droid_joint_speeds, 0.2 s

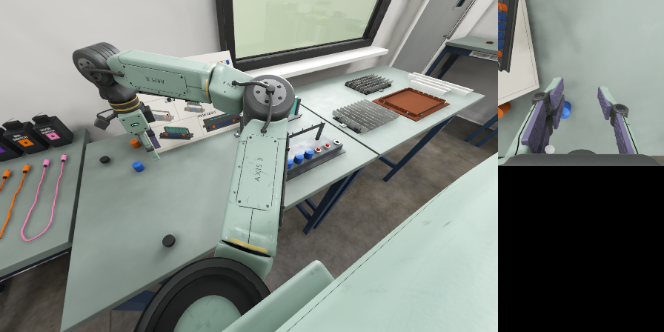R joints 48 112 -81 96 -67 97 -39, 722 30 89, -1 0 -100, -100 1 1, 48. Torso joints 585. Base. Camera 224 -40 453, 58 -34 -74, -50 -87 0

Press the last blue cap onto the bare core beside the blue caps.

[-0.61, -0.03, -0.23, -0.42, -0.09, -0.05, 0.14, 0.60, 0.000, 0.000, 0.000, 0.00]
